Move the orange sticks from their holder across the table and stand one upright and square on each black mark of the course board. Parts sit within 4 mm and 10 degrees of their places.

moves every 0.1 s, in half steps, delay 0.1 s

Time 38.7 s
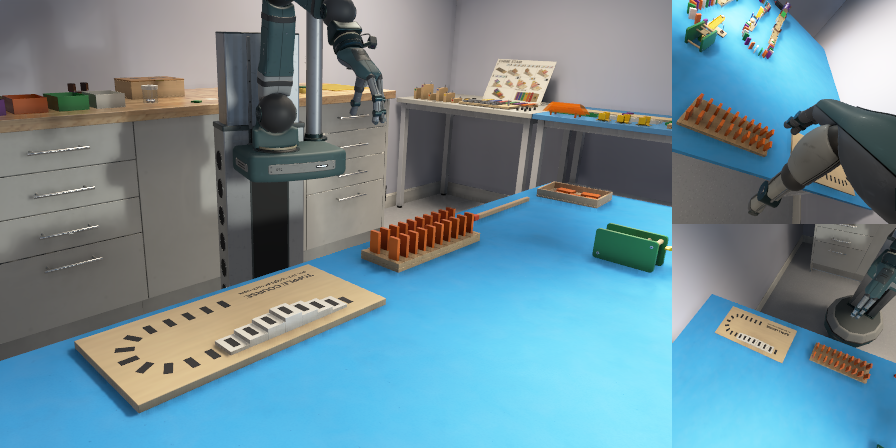C518 R516543559500600500544500410096t515488623i521606624m504606625e462473661

hold
Rm500498500
Ri498500500m500481499
Ri496500500m500456485
Ri495500500m501445462
Rm502460457
Ri498500500m502483470
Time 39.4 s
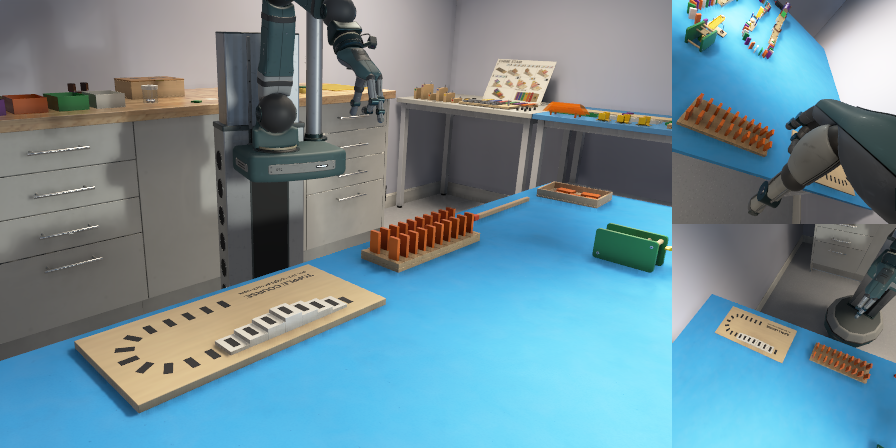C518 R516543559500600500544500410072t515488623i516604624m505545585e462473661

Rm501496488
Rm500499494
Rm500500495
hold
hold
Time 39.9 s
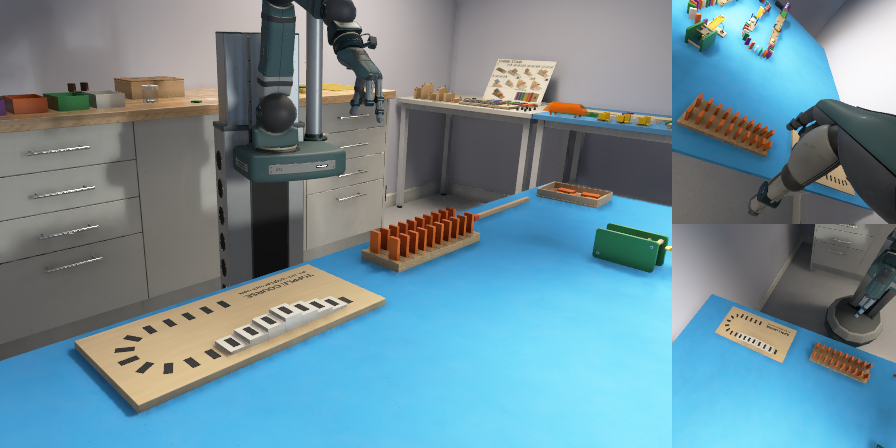C518 R516543559500600500544500410072t515488623i516605624m506544575e462473661

Re501492497
R500502500
Re502482496
Re502480496
Re501476495
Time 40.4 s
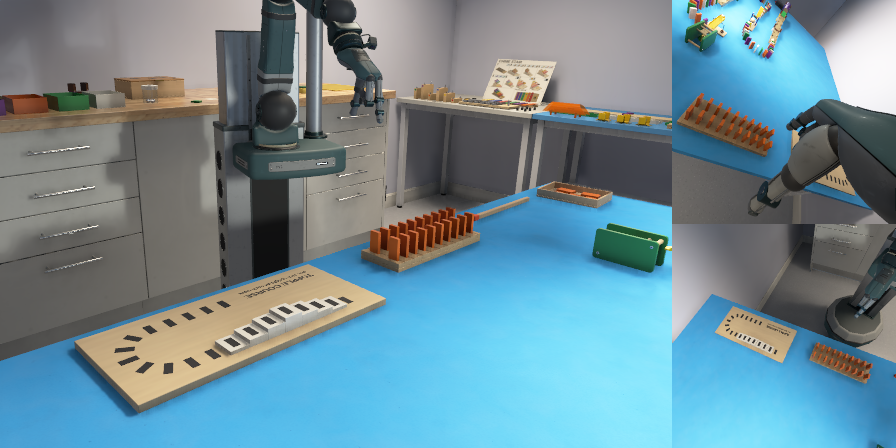C518 R516543559500600500544500410072t515488623i516606624m506544574e462470660

Re503476493
Re503472493
Re504468491
Re506466490
Re505464488
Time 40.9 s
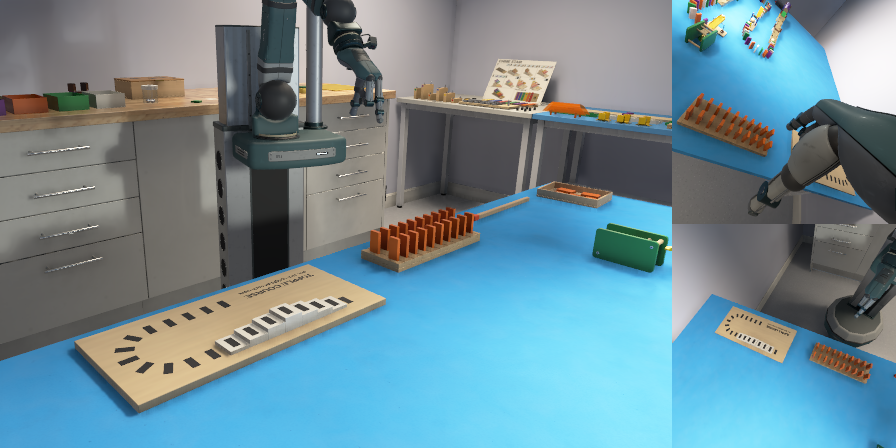C518 R516543559500600500544500410072t515488623i516606624m506544574e463462658

Re506462487
Re508460486
Re507460484
Re509460483
Re508460482
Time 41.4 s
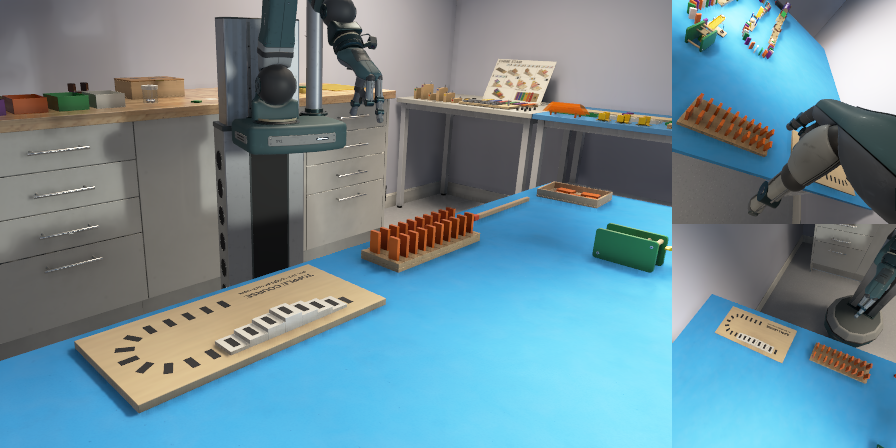C518 R516543559500600500544500410072t515488623i516606624m506544574e465452654

Re509460480
Re509462480
Re509464480
Re509464480
Re510464478
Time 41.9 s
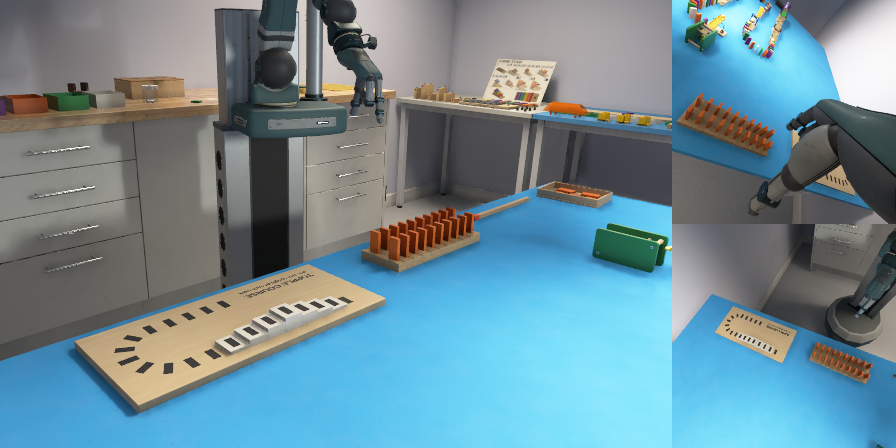C518 R516543559500600500544500410072t515488623i516606624m506544574e467442649

Re510464478
Re512466477
Re512466477
Re511466475
Re512468474
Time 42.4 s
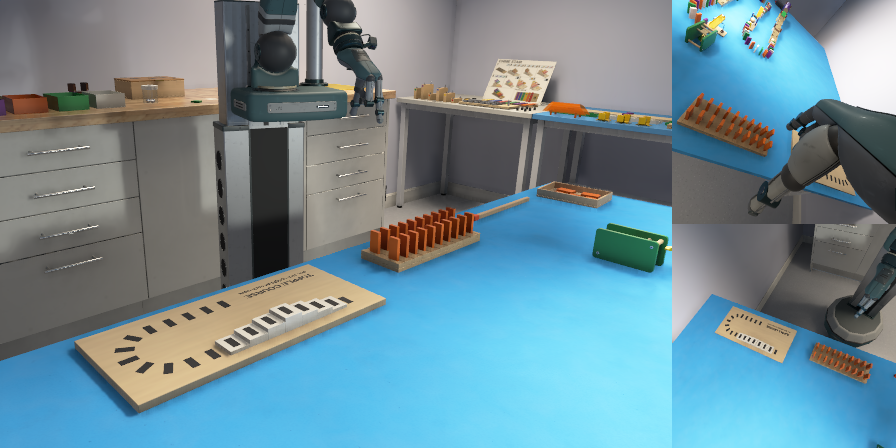C518 R516543559500600500544500410072t515488623i516606624m506544574e470433643

Re512468474
Re512470474
Re511472475
Re511478479
R500498500e509482483
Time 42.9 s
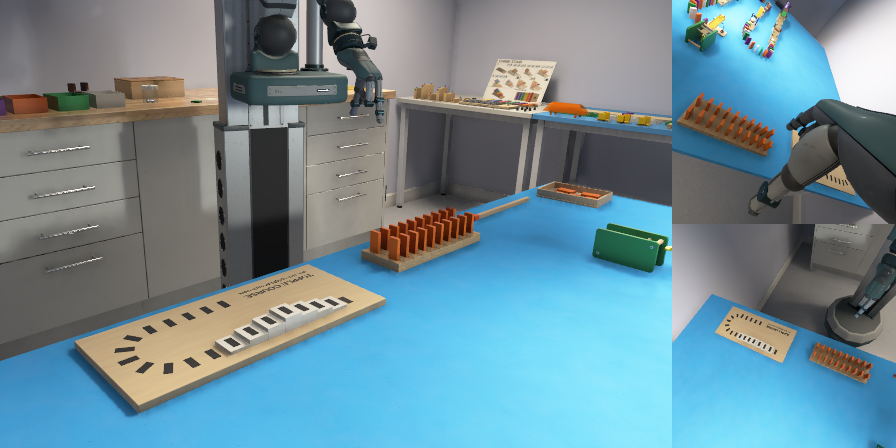C518 R516543559500600500544500410072t515488623i516606624m506544574e474425637

Re506484487
Re505488488
hold
Re503492493
hold
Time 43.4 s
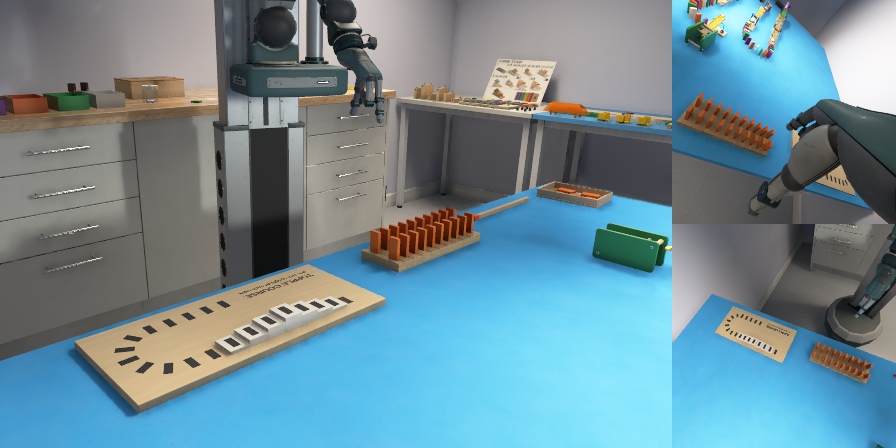C518 R516543559500600500544500410072t515488623i516606624m506544574e475423634

hold
hold
R500498500
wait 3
B500500495
B501500484
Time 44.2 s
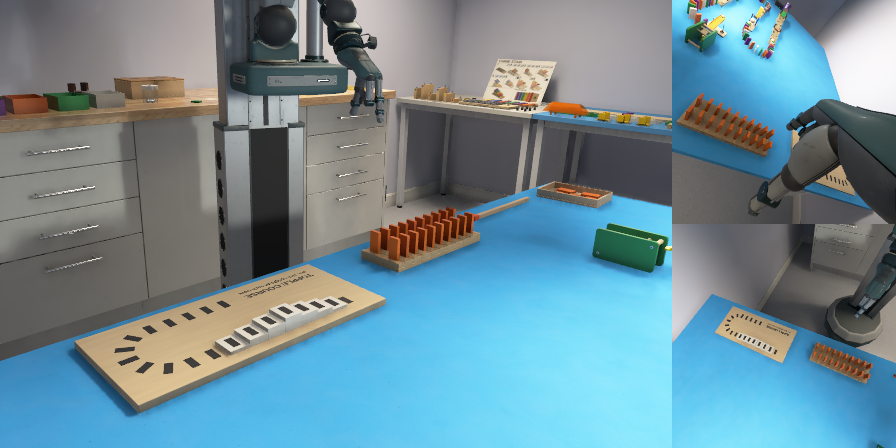C518 R516543559500600500544500410072t515488623i516606624m506544574e475422633

B502500468
R498500497 B502500454
R496500498 B502500442
B503500433
B503500427
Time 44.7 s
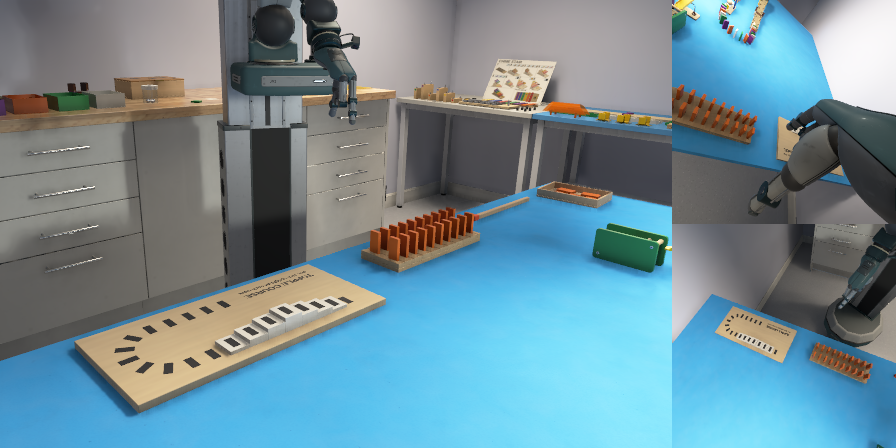C518 R497543549500600500530500405072t515488623i516606624m506544574e466422629

B504500425
B504500426
B503500431
B502500438
B502500449
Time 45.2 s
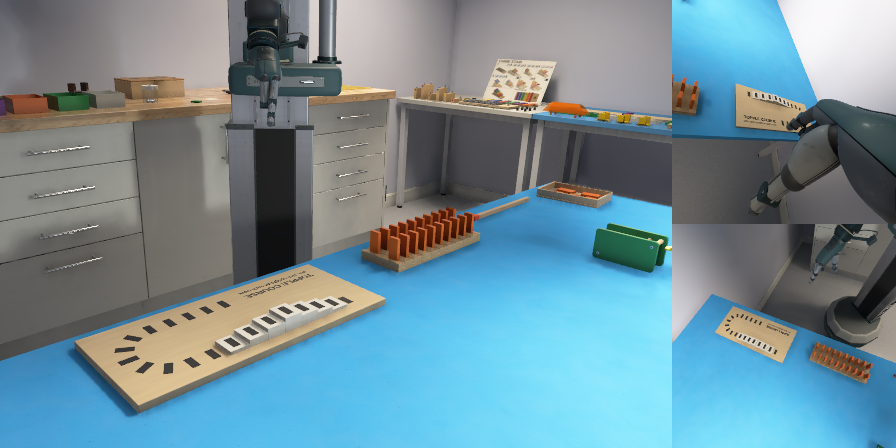C518 R458543540500600500502500400072t515488623i516606624m506544574e452422625

B502500461
R500500500 B502500476
B501500490
R503500501
hold
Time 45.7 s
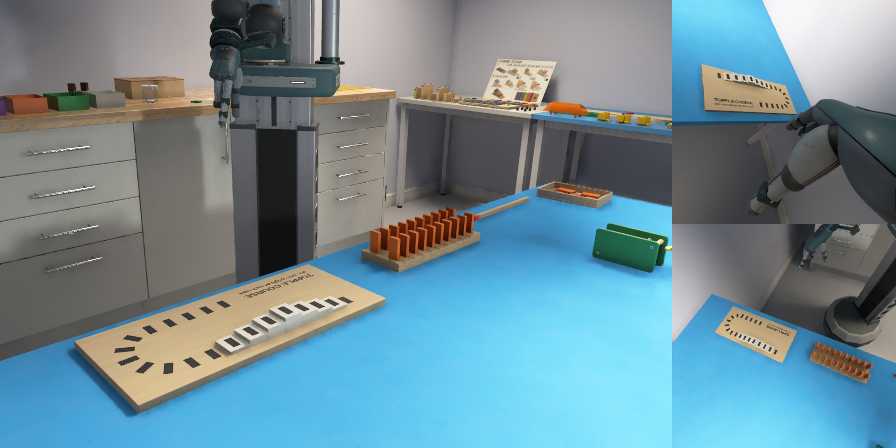C518 R446543539500600500494500400072t515488623i516606624m506544574e448422625

hold
hold
R511504498500498500500t500507502i500494502
R525508499500494500500t500512501i500489501
R543514498500490500500i500488501
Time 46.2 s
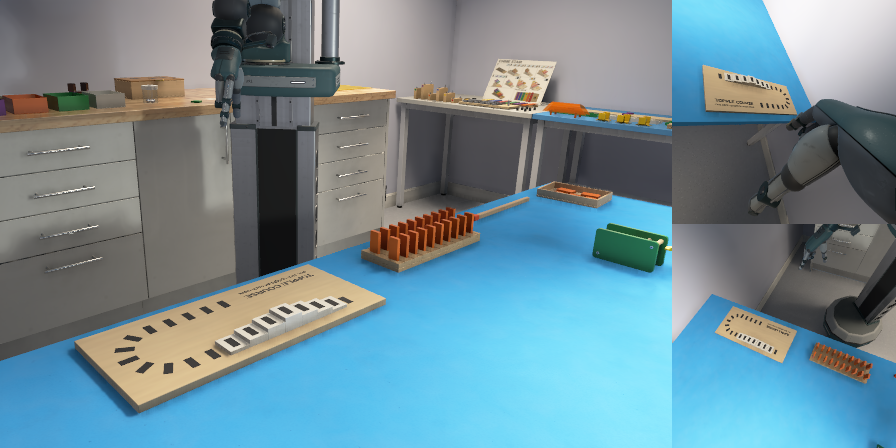C518 R448543539500600500495500400067t515491624i516602625m506544574e449423624

R561520496500486500500t500511500i500489500
R582528493500482500500t500511500i500489500
R599534490500478500500t500512500i500488500
R606534490500478500500t500512500i500489500
R605534493499478498500t500510500i500488500
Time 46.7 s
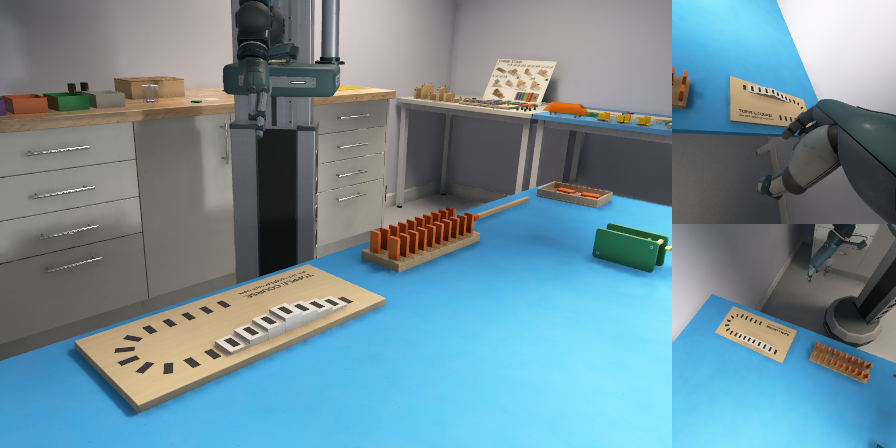C518 R470551538500600500513500401035t515512625i516580626m506544574e456427617

R608534494499478498500t500510500i500489500
R609534496499478498500t500509500i500494500
R610532497499478498500t500500499i500496499
R609532500499478498500t501511497i501485496m500500498
R610532502499478498500t500503499i500496499m500500499
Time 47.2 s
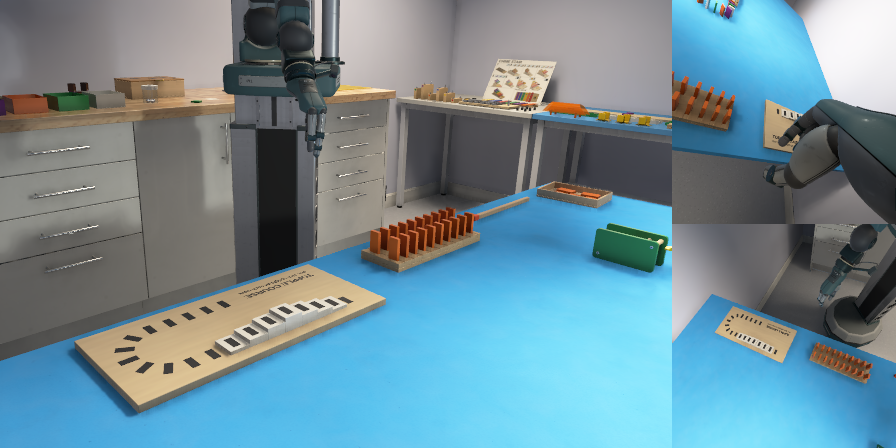C518 R497560537500600500532500405017t515523624i516566624m506543574e469435610

R611530504499480498500t501513498i501489498m500500498
R611530506499480498500t499498501i499508502m500500501
R608528510499480498500i499507502
R609528512499480498500t499494502
R609528515499482498500
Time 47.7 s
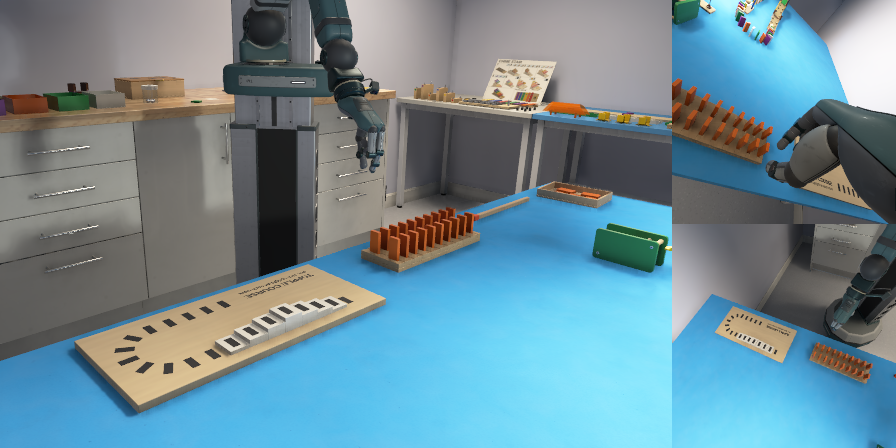C518 R522567538500600500547500412015t515526624i515568625m506543574e483444607

R608528517499482498500
R607528520499482498500
R607526523499482498500
R606526525499482498500
R600524527499484498500
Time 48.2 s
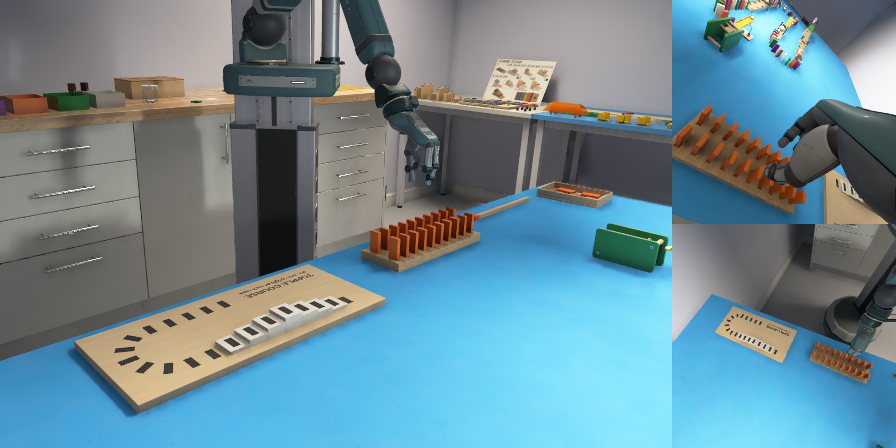C518 R550575543500600499561499421017t515524625i515569626m506543574e497455608

R590522526499486498500
R572516523499488498500
R552512518500490500500
R529506510
hold
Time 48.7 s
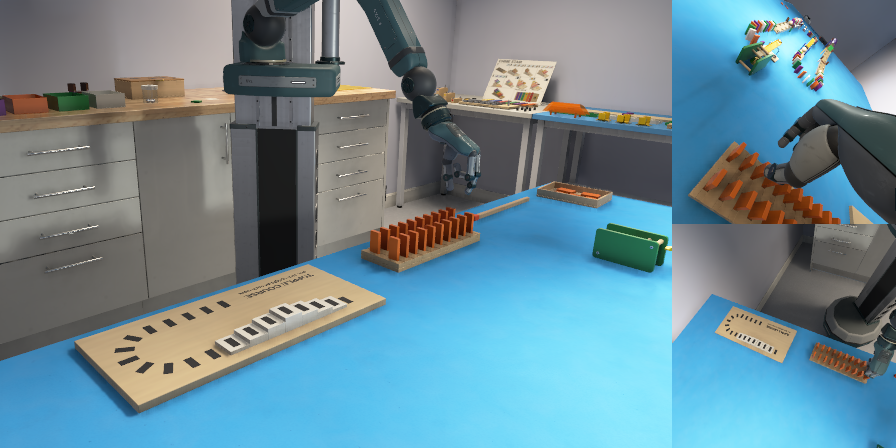C518 R569579548500600499570499428017t515524625i515569626m506543574e504462610

R503500501499500498500
R501500502
hold
R500502500
R501516497502502499500
